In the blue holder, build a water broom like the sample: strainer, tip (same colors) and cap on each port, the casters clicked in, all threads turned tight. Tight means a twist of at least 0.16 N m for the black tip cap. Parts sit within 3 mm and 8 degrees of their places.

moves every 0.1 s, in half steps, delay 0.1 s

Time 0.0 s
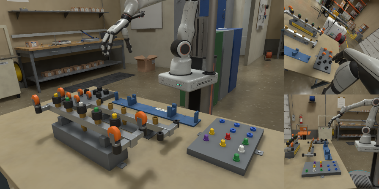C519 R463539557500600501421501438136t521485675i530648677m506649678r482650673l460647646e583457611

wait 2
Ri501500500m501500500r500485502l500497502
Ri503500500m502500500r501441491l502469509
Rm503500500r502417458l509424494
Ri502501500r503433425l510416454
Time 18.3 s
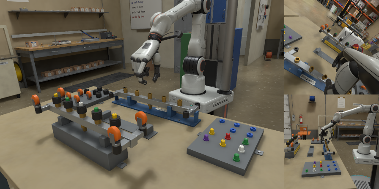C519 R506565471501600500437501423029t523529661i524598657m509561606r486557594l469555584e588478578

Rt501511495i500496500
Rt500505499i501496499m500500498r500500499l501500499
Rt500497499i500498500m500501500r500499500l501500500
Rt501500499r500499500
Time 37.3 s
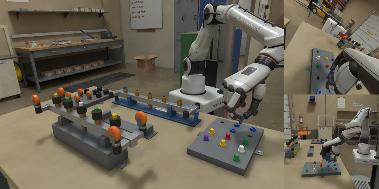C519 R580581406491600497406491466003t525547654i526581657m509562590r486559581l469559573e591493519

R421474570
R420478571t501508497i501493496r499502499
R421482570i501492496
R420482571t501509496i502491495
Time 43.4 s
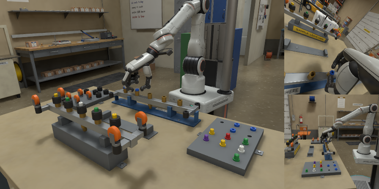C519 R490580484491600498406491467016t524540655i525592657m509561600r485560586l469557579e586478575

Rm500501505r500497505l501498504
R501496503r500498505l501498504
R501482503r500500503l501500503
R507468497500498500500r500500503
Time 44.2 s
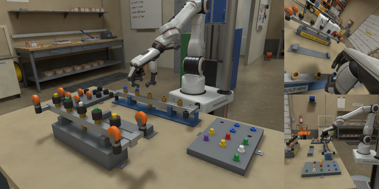C519 R499573477490599497408490461015t524540655i525592657m509562605r486557594l470555585e587479579

R588500439501482498500
R588504439499482497500
R588506439499482497500
R587506440499482497500
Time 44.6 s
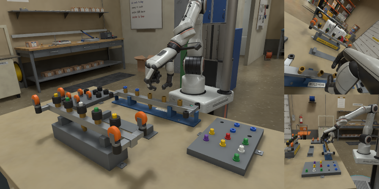C519 R521573462490599497415490448015t524540655i525592657m509562605r486557594l470555585e583478579

R587504440498482496500
R588506439498482496500
R588508439499482497500
R585510439499480497500
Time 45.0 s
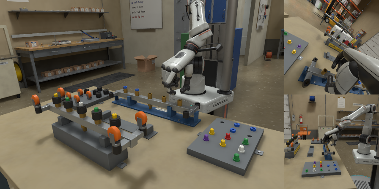C519 R540575449491599495423490438015t524540655i525592657m509562605r486557594l470555585e580478573

R587510440498482496500
R587510440498482496500
R588512439499482497500
R585514439499482497500
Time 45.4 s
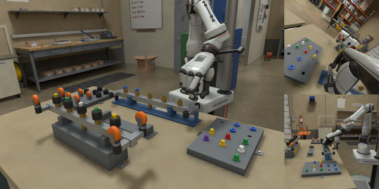C519 R557577437492600494430490429015t524540655i525592657m509562605r486557594l470555585e579477566

R585516439499482497500
R584516441498482496500
R584518441497482498500
R584522441498482499500
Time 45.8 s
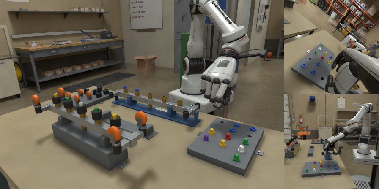C519 R578581422493600494441491419015t524540655i525592657m509562605r486557594l470555585e582479550

R583528443498482499500
R578534446498484496500
R557540459498488496500
R538542473497490498500
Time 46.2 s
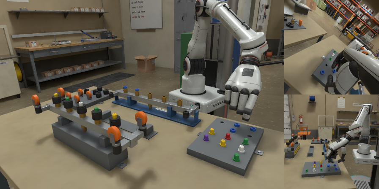C519 R593587412494600494450492414015t524540655i525592657m509562605r486557594l470555585e585482540

R518526488
R505508496
hold
hold
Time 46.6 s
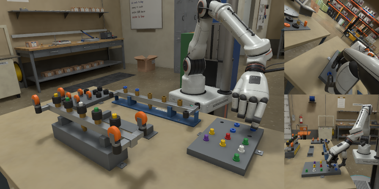C519 R597592409495600492453491412015t524540655i525592657m509562605r486557594l470555585e587484535

R499498502500500500500
hold
R499504502
R497510501
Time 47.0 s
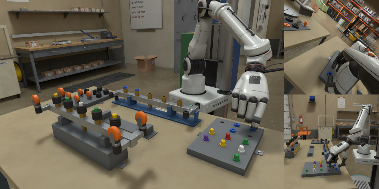C519 R597592409495600493453491412015t524540655i525592657m509562605r486557594l470555585e587484535

R497516501
R497516501
R499516502
R499510502
